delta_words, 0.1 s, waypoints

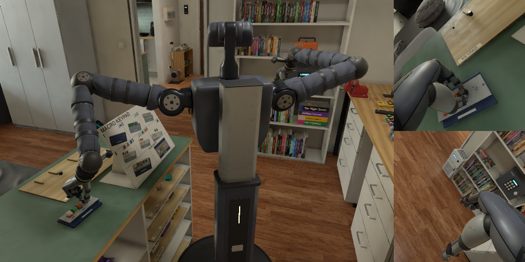R 458 425 1522, 0 100 0, -14 0 99, 96, tips 15 -12 123, 21 106 124, 4 106 125, -13 107 122, -28 104 102. L -446 663 859, 2 100 1, 91 -1 -41, 4, tips 15 -33 124, 16 -60 125, 7 -45 63, -10 -42 56, -22 -41 51. Base. Camera 714, -1 41 91, 100 2 0

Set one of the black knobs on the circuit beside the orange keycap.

R right 0 L down 3 tipaway 0 close 4t503486496i502513496m500500500r500500500l500499500 B501500500
